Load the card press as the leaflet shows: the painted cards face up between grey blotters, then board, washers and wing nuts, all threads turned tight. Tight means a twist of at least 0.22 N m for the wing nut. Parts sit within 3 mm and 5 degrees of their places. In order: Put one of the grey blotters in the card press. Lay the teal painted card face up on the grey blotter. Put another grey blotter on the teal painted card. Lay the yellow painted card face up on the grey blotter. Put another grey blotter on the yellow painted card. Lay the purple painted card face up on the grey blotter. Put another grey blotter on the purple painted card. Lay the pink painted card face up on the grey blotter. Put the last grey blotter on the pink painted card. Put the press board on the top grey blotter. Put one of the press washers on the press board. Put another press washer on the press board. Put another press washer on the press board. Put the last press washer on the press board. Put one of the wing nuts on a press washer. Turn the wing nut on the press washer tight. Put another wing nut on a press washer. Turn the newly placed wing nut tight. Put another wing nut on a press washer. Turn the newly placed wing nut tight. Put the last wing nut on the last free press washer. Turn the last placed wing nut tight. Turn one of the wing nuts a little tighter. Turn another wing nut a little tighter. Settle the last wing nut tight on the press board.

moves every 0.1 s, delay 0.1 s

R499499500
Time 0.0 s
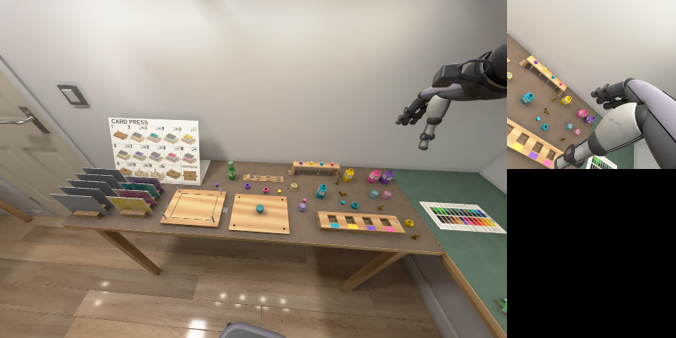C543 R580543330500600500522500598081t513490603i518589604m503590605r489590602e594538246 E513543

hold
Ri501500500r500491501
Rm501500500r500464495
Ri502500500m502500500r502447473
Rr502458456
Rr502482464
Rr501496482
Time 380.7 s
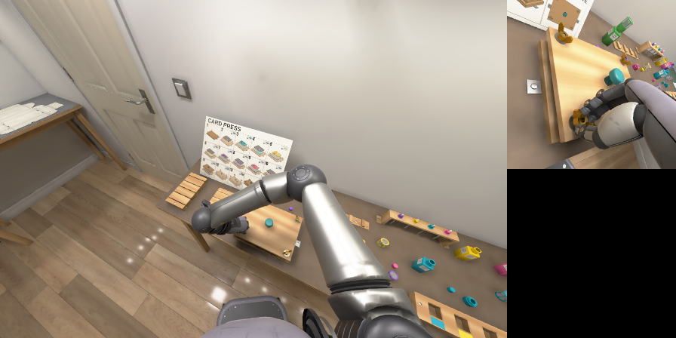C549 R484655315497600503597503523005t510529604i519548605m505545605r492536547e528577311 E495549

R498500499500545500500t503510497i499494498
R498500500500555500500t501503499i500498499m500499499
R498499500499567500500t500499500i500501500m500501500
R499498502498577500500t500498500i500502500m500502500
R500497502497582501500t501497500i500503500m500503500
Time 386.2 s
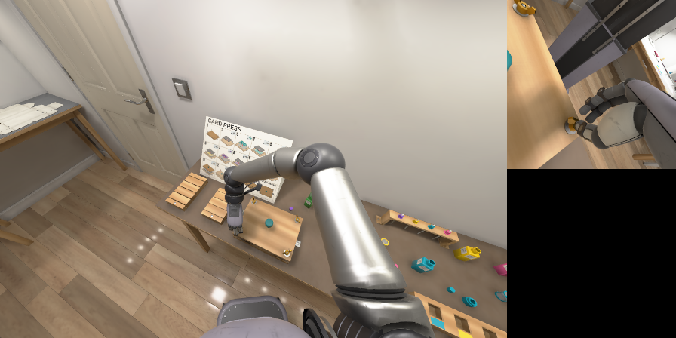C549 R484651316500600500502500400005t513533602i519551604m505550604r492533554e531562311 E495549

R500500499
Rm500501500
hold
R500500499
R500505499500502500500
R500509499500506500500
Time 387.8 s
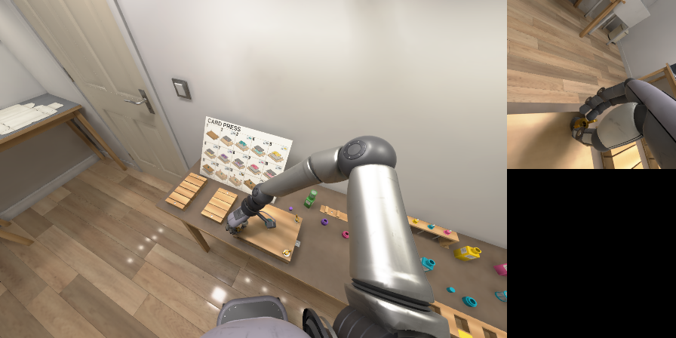C549 R483655315500600500403500477018t511524604i520554606m505554605r492533556e550555308 E495549

R499499502500582500500t502502500
R500499502500581500500
R500500501501581499500t503503500m500499500e477515508
R500500501501581499500t503503500
R501500501501581499500t503504500
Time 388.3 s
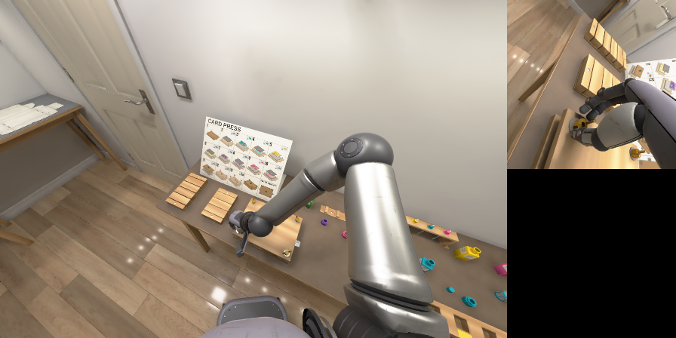C549 R482655316499600499435500576018t512523605i520554606m505554606r492533556e548553308 E495549

R500500501501581499500t502504499
R500500501501581499500m500498499e462535507
R500499501500581499500
R501499501500581499500
R501499500500581499500
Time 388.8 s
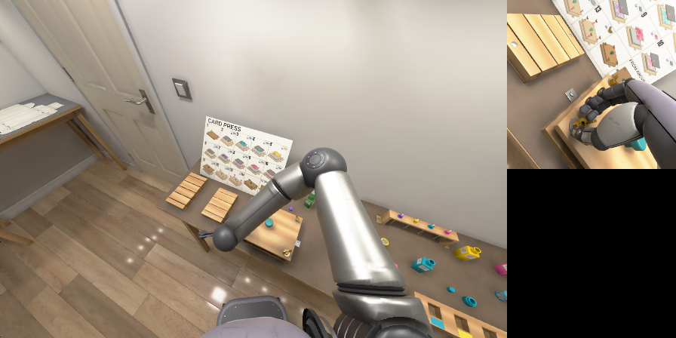C549 R483655317499600500537500593017t513524605i520554606m506553605r492533556e534565311 E495549

R501500500500581499500t501504499
R501500499500581500500e481523497
R502500499500581500500e485513498
R502499499500581500500t501504499
R501499499500581500500m499499500
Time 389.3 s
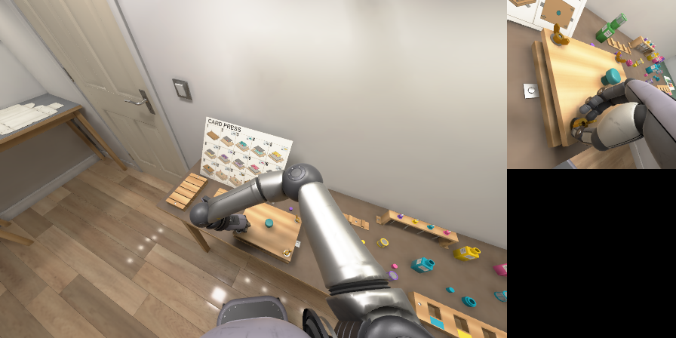C549 R484655316499600500599501511016t513525604i520554606m506553605r492533556e525576311 E495549

R501498499500581500500
R501499498500581500500
R501499498500582500500
R501499497500582500500
R501500497499581500500
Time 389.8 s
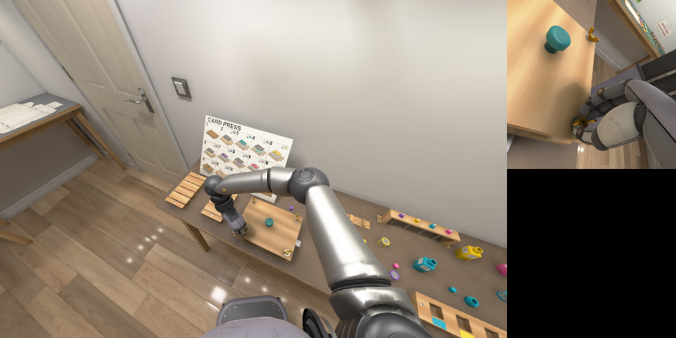C549 R484654316499600501555501417015t512526604i520554606m505554606r492533556e530580311 E495549

R500500497499579500500t502502500m500498499
R500499497499575500500
R499499498499565500500m501498499
R499499498499551500500
R499499498500532500500t502501500
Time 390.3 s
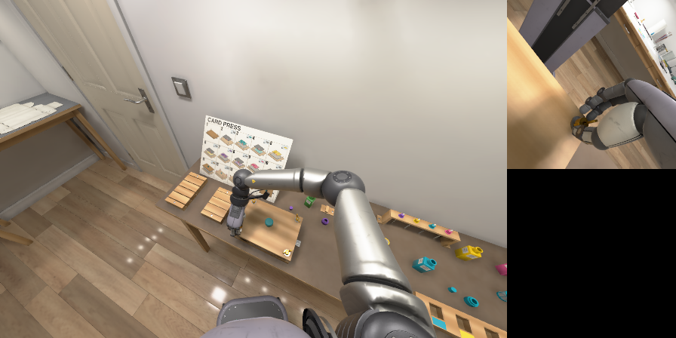C549 R484654315500600500460500408015t513526604i520554606m505554605r492533556e550582310 E495549

R499499498500517500500
hold
hold
R500500499
Rt502501500m499499500
hold
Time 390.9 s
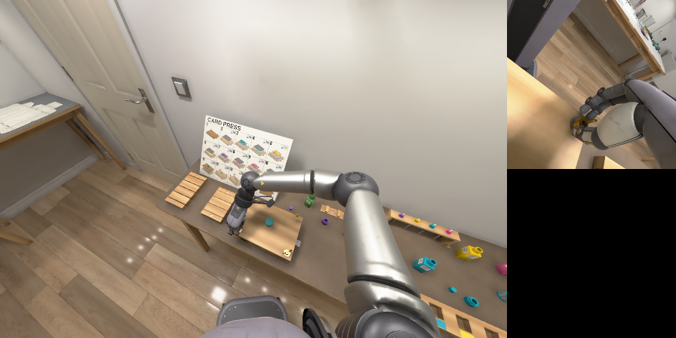C549 R484654315500600500442500419016t513526605i520554606m506554605r492533556e557581308 E495549

hold
R500497499500490500500t502498500i500502500m499501500
R500494500500478500500
R500490500500460500500t501498499m500501499
R499488501500445500500m501501500
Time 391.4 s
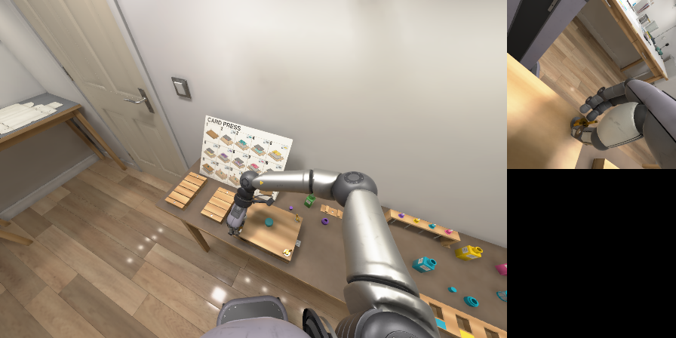C549 R484653315500600500448500414018t514524605i520555606m504554605r492533556e555581309 E495549

R499488501500432500500t499499500
R499490501500425500500
R499493501500421499500
R498496501500419499500t499500500
R498498501500418499500
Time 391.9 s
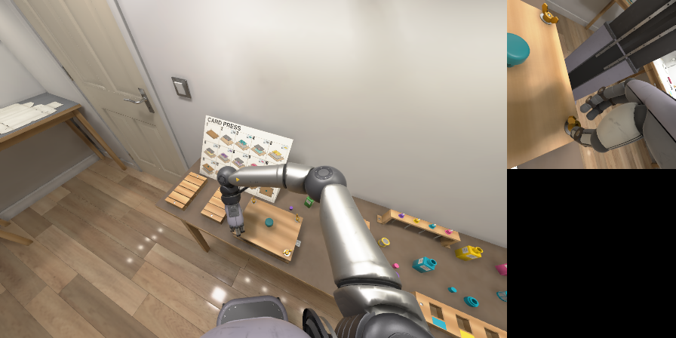C549 R484650316499600501531501405020t513523604i520556606m505555605r492533556e538579311 E495549

R498498501500418499500
R498498500500418499500
R498499500500418499500
R498499500500418499500
R497499499500418499500
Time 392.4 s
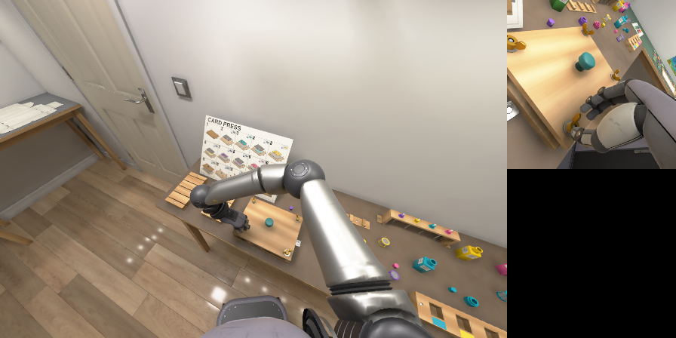C549 R484649316500600501599501484020t513523604i520556606m505555605r492533556e525573311 E495549

R498499498500418499500e509472499
R498499498500418499500
R499500497500418499500
R499499497500419499500
R499499496500419499500e537470496
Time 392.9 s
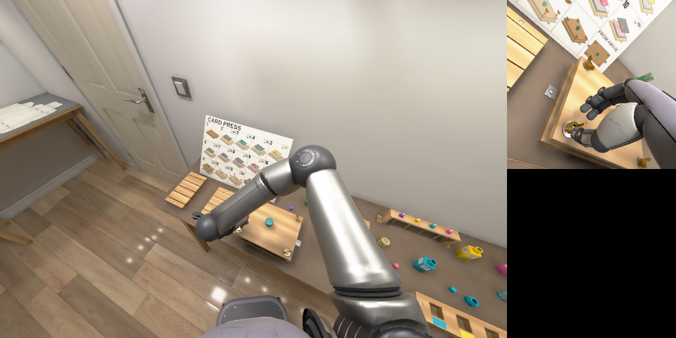C549 R483649317500600501559500581020t513523604i520556606m505555605r492533556e528561310 E495549

R499499496499418499500
R499499496500418500500
R500499496500418500500
R500499496500418500500
R501499496500418500500
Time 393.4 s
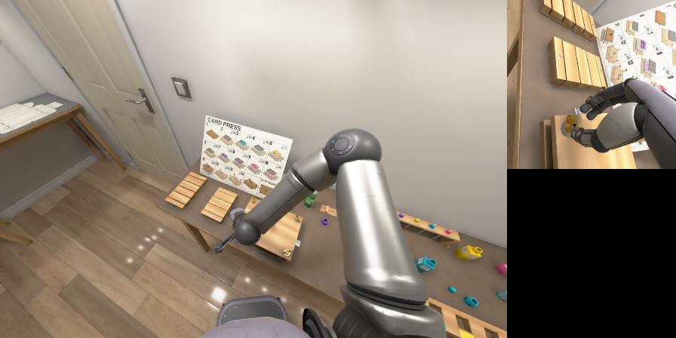C549 R482649316500600500456500590020t513523604i520556606m505555605r492533556e543551308 E495549

R502499498500417500500
R503499499500417500500
R505500500500418499500e504510503
R505500500500418499500i500499500e491518508
R504500500500418499500t500504499i500496499m500497499r500500499
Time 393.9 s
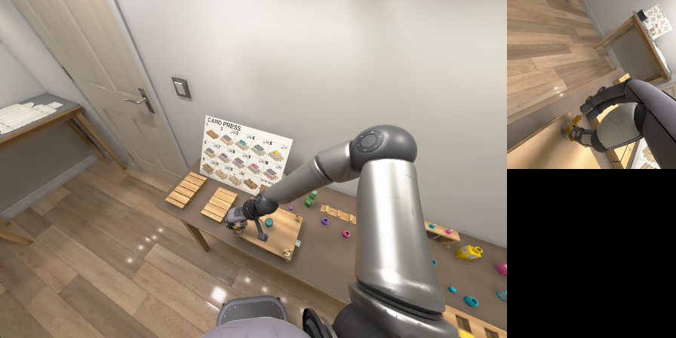C549 R483649315499600500400499501020t513523604i520556606m505555605r492533556e551548306 E495549

R502499500500418500500t500502500i500498500m500498500r500501500
R502499500500418499500t500504499i500497499m500498499r500500499
R502499501500420499500t501509498i499495499m500496499r500500498
R501501500499429499500t500500501i500501500m500500501r500500501
R500503500499442499500t500497501m500501501r500500501
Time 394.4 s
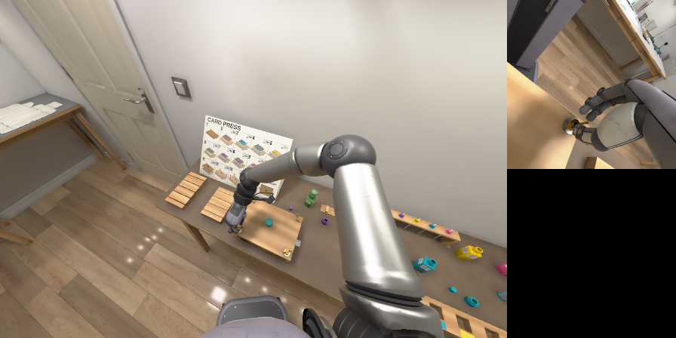C549 R484649315499600501454501411011t513528603i520551605m505552604r492534554e540556310 E495549

R500503500499462499500
R500502499m500501500
hold
hold
hold
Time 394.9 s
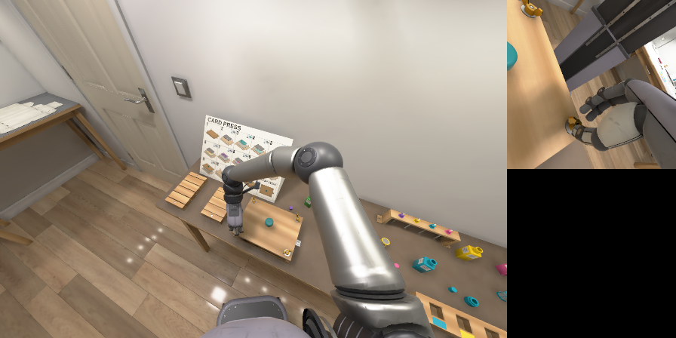C549 R484650316500600500505500400016t513525604i520554605m505553605r492534555e530561310 E495549

hold
R499505499500502500500
R500509499500505500500
R500510499500517500500
R500507499500531500500
R499504498500550500500
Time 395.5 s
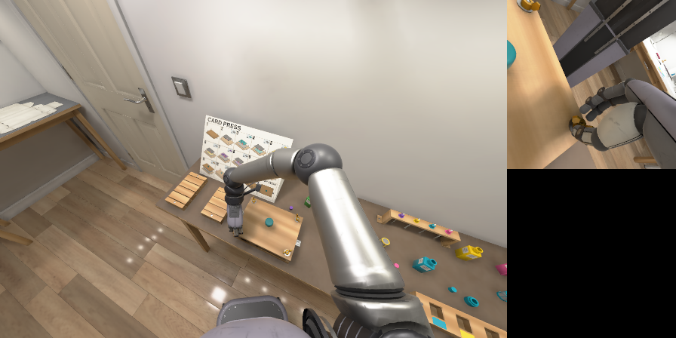C549 R484653316500600500496500400016t513525604i520554605m506554605r492534555e530562310 E495549

R499502498500564500500
R499500498500574500500
R498499498500579501500
R498498498500581501500
R497499499500581501500
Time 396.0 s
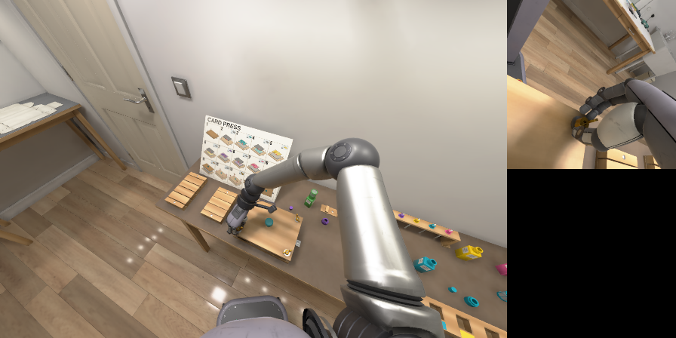C549 R484654315500600500421500439017t512524604i520554605m506554606r492534555e545558310 E495549

R497499500500582501500
R498499501500582500500e505488496
R499499501500582500500t502502500
R500500501500581499500t502503500
R501500501500581499500t502504500m499499499
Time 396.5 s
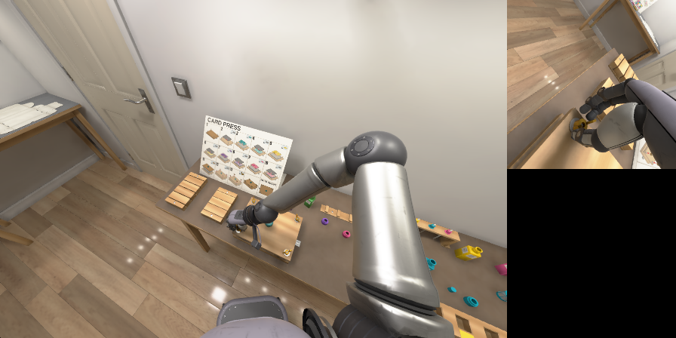C549 R482654315499600499409499542019t512523605i520554605m506554606r492534555e551552307 E495549

R500500501501581499500e470524511
R500500502501581499500t502503499
R501500501501581499500t502503499m500498499
R501499501501581499500
R501499501501581499500m500498500
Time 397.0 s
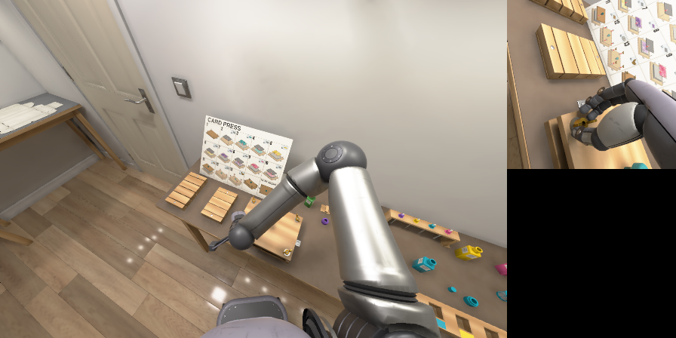C549 R483654316499600500495500600017t513524605i520554605m505554605r492534555e541560311 E495549

R501499500500581499500
R501499500500581499500t501504499e476536500
R502499500500581499500e476529498
R502499499500581499500e479520497
R502499499500581499500e483509497
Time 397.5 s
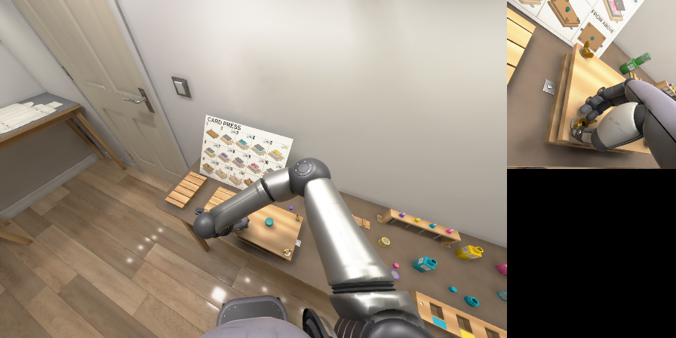C549 R483654317499600500586500551016t512525604i520554605m505553605r492534555e529573311 E495549

R502500499500581500500
R501500499500581500500
R501499498500581500500t502504500
R501499498500581500500
R501499498500581500500
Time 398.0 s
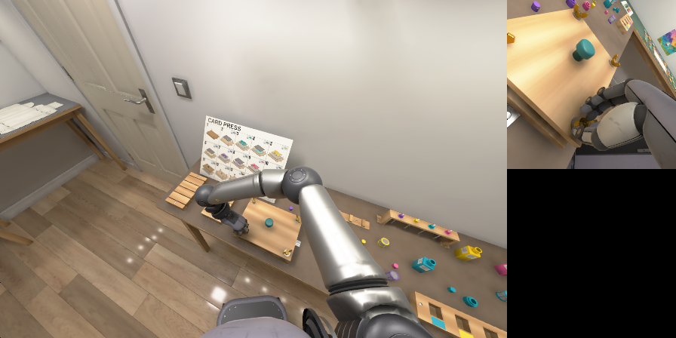C549 R484655316500600500585501448016t513525605i520554605m505554605r492534555e526579311 E495549

R501500498500581500500
R501500498500581500500m501499499
R501500497500579500500t501502499
R500499497499576500500
R500499497499565500500t501501499
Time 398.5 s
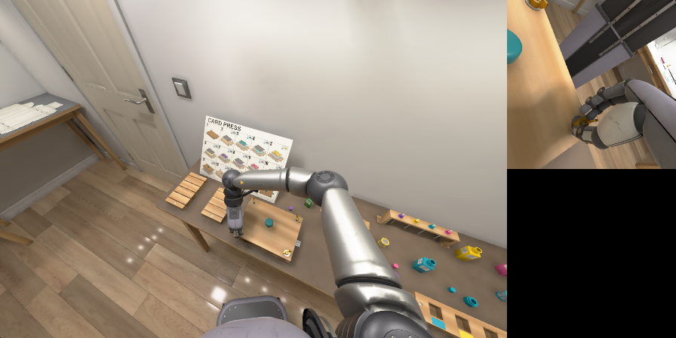C549 R484655316500600501495501400015t513526604i520554605m506554605r492534555e542583311 E495549

R499499497499551501500m499498500
R499499498500532501500
R499499498t502501500
hold
R499499499500502500500t502501500
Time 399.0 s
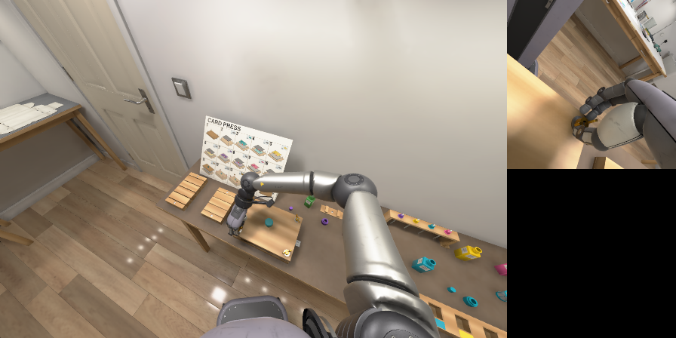C549 R484655315500600500442500418015t512526604i520554605m505554605r492534555e557583308 E495549

Rt502501500
hold
R500499499500498500500t502498500i500502500m500501499
R500497499500490500500
R500494500500478500500t502498500m500501500
R500490500500461500500m500501500
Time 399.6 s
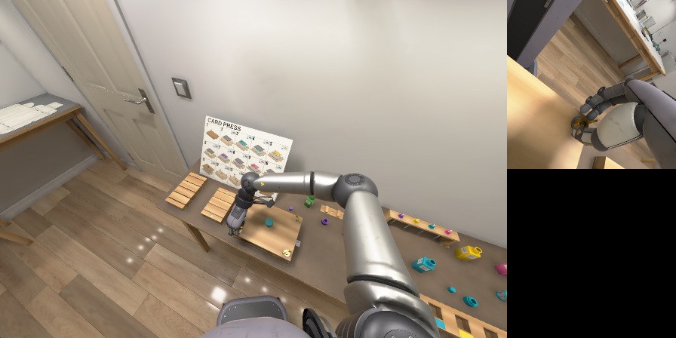C549 R484654315500600500443500418018t513524604i520555605m505554605r492534555e557582308 E495549

R499488500501445500500t499499500
R499488501501433499500m500501500
R499490501500425499500
R499494501500421499500t499500500
R498496501500419499500
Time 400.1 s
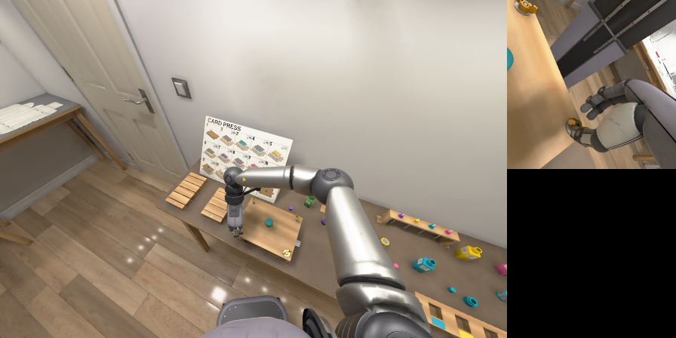C549 R484651316499600501510501400020t513523604i520556605m505556605r492534555e542581311 E495549

R498498501500418499500
R497498501500418499500e464478498
R498499501500418499500
R498499500500418499500
R499499499500418499500
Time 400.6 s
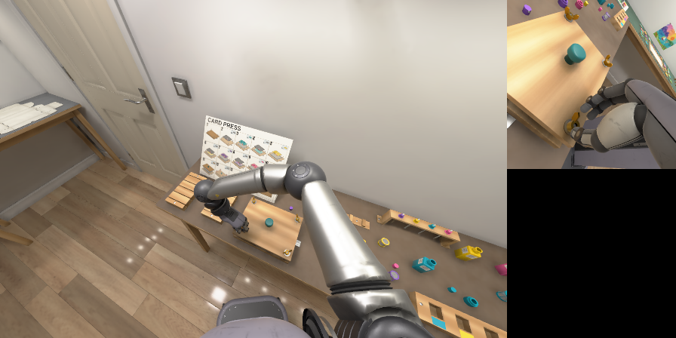C549 R484650316499600501593501463020t513523604i520556605m505556605r492534555e526574311 E495549

R498499499500418499500
R498499498500418499500
R498499498500419499500
R498499497500419499500
R499499497500419499500
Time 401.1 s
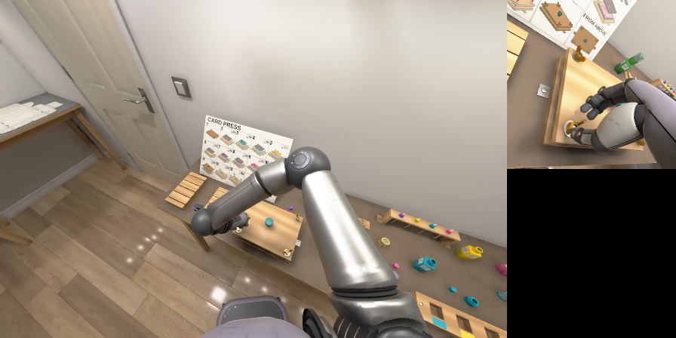C549 R483649317499600501575500566020t513523604i520556605m505556605r492534555e526562310 E495549

R499499496500418499500
R499499496500418499500
R500499496500418500500e544475492
R500499496500418500500e546479491
R501499496500418500500e543484490
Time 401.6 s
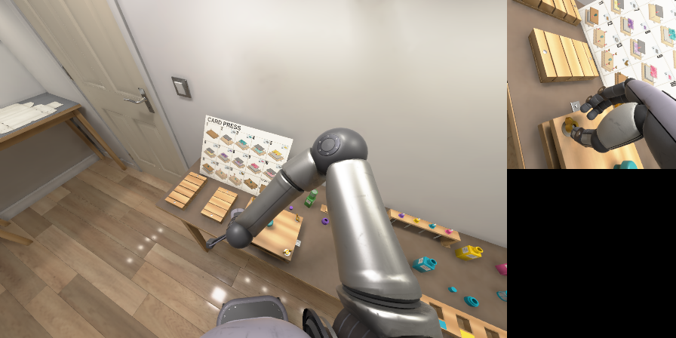C549 R483649316500600500477500597020t513523604i520556605m505556605r492534555e537550308 E495549

R501499496500418500500e536490491
R502499497501418500500
R503500499501418500500
R504500500501418499500
R505500501500418499500t500502500i500498500m500498500e497523509
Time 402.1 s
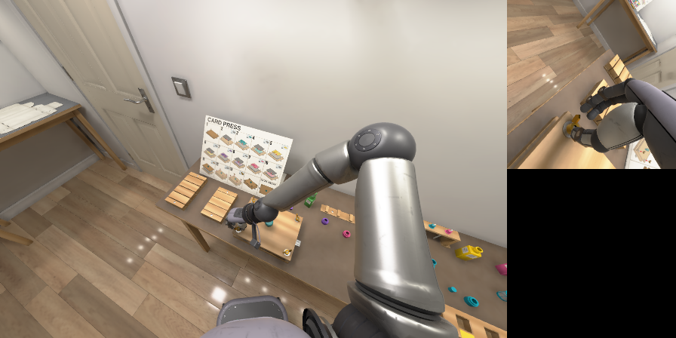C549 R482649315499600501403499523020t513523604i520556605m505556605r492534555e551547305 E495549

R505500500500418499500t500505499
R503500500499418499500t500502500
R502499500499418499500t500506499i500497499m500498499r500500499
R501499501499420499500t500498500i501500500m500501500r500500501
R501501501499429499500t500503499i500498499m500498499r500500499
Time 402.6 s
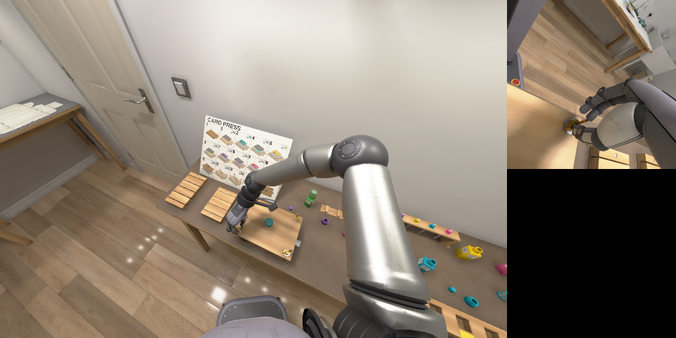C549 R484650315499600501435500424014t513527604i520553605m505553605r492534555e545556309 E495549

R500503500499442499500t500497501i500501501m500500501r500500501
R500503499500462499500t500498501m500500501
R500502499500479500500t500498501
hold
hold
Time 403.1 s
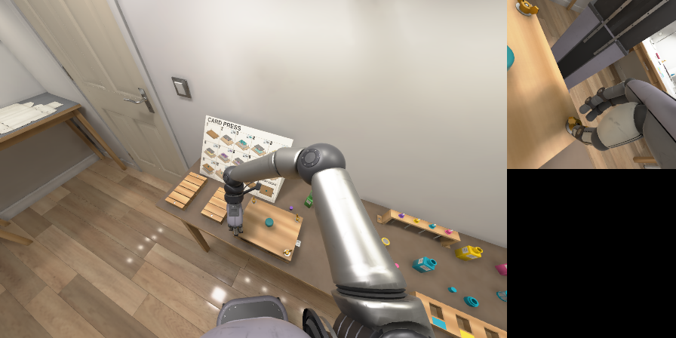C549 R484651316500600500502500400016t513525604i520554606m505553605r492534556e531562311 E495549

hold
hold
R500505499500502499500r500500499
R500509499500506500500
R500510498500517500500
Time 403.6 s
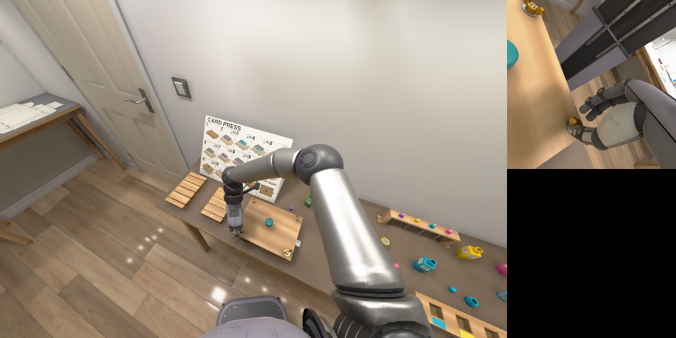C549 R484651316500600500504500400016t513525605i520554606m505554605r492534556e531562311 E495549

R499507498500531500500
R499504498500550500500
R499501498500564500500
R499500498500574500500
R499499498500579500500
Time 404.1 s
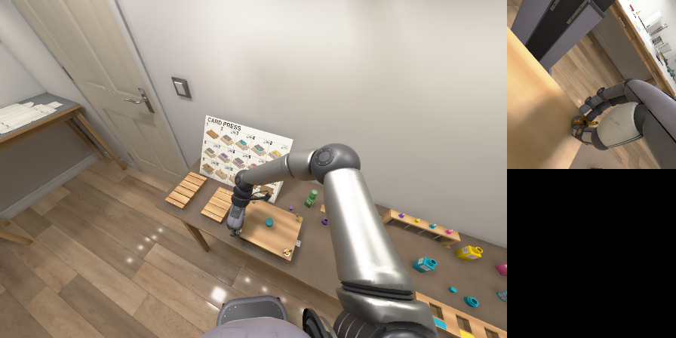C549 R484654315500600501452501412016t513525605i520554606m505554605r492534555e539562311 E495549

R498499498500581501500
R497499499500582501500
R497499500500582501500
R498499501500581501500e497483495
R499499502500581500500e489492500
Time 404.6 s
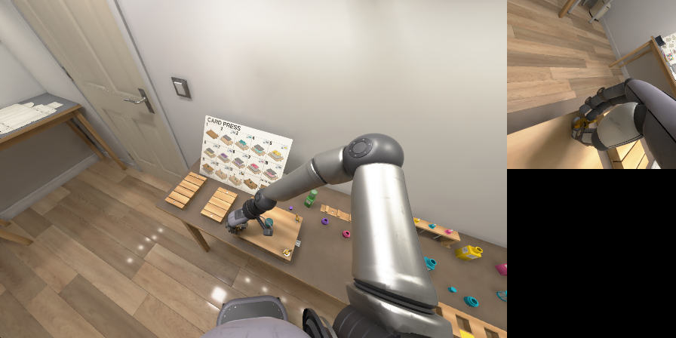C549 R483654315500600500400500500018t511524605i520554606m505554606r492534555e551553307 E495549

R499500502501581499500t502502499
R500500502501581499500t502503499
R501500501501581499500t503503499e467521510
R501500501501581499500t502503499m500499499
R501499501501581499500t502503500
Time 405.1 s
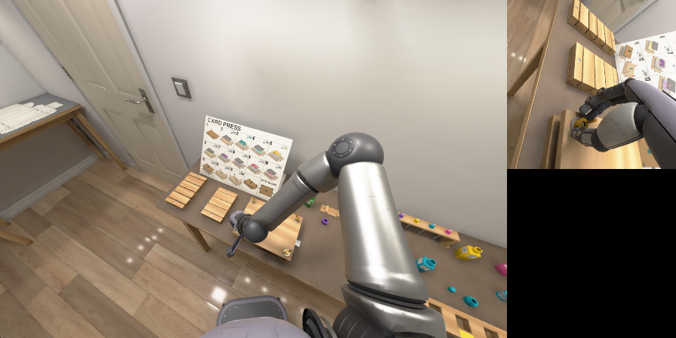C549 R482654316499600500454500589018t512524604i520554606m505554606r492534555e544554309 E495549

R501499501500581499500t502503500m499499499
R501499501500581499500
R501499500500581499500
R501500500500581499500t501504499m500499500e476538501
R501500499500581499500
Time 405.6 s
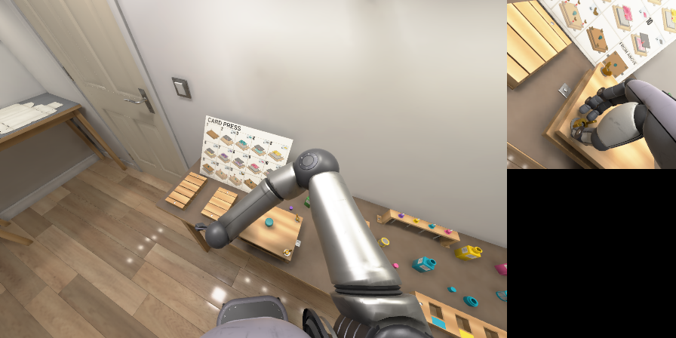C549 R483654317499600500557500582017t513524605i520554606m505554605r492534555e530566311 E495549

R502500499500581499500e485527498
R502500499500581500500t502504499
R502499499500581500500
R502499499500581500500
R502499498500581500500
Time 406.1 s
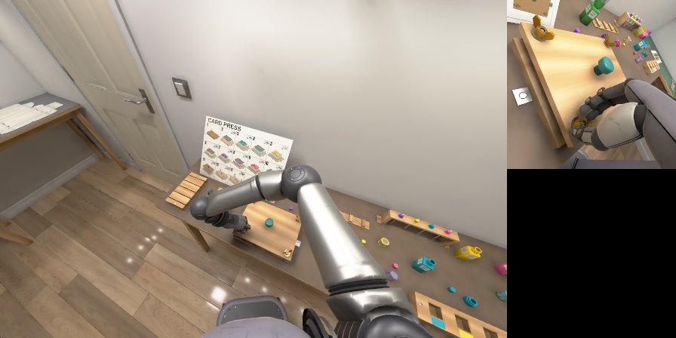C549 R484655316499600500599501488016t513525604i520554606m505554605r492534555e525577311 E495549

R502500498500581500500m500498500
R501500498500581500500
R501500498500581500500t501503500
R501499497499581500500
R501499497499579500500
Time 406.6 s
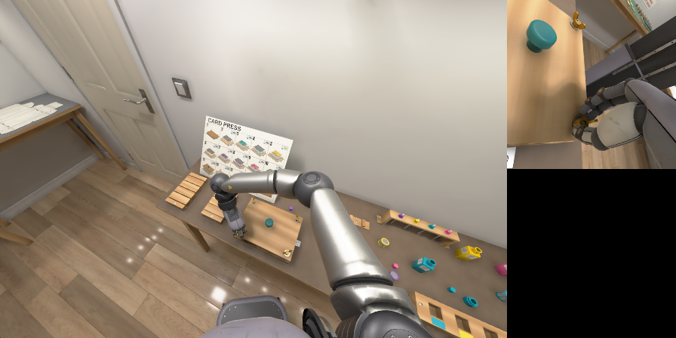C549 R484655316499600501536501407015t513526604i520554606m505554606r492534555e534584311 E495549

R500499497499575500500
R499499498499564500500
R499499497500551500500m501498499
R499499498500532500500t502501500
R499499498500517501500
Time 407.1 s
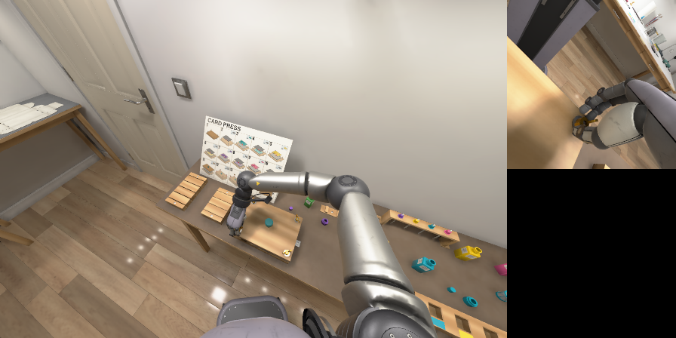C549 R484655315500600500450500414015t512526605i520554606m506554605r492534555e554585309 E495549

hold
hold
Rt502501499m499499499
hold
Rt502501499
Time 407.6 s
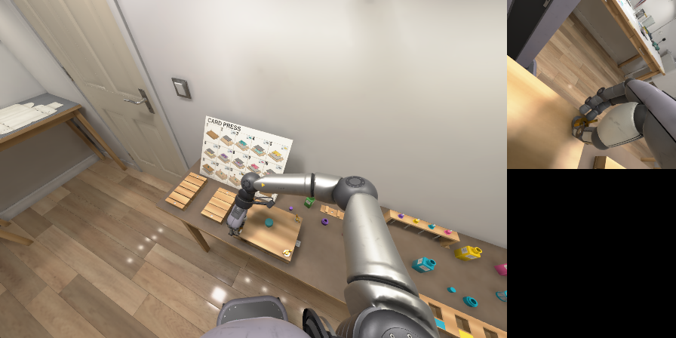C549 R484655315499600500442500419015t512526604i520554606m506553605r492534555e558584307 E495549

Rt502501500
R500498499500495499500t502498500i500502500m499502500
R500496500500485499500
R500492500501470499500t502498500m500502500
R499489500501453500500
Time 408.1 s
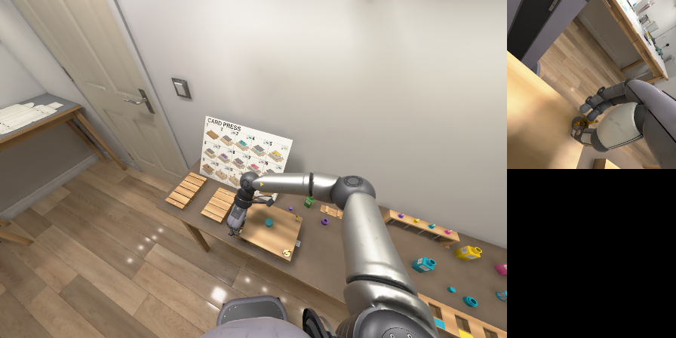C549 R484655315500600500448500414019t514524604i520555606m505555605r492534555e556584308 E495549

R499488501500438500500t499499500
R499489501500428500500t499500500
R499492501500422499500
R499495501500420499500t499500500
R498497501500419499500
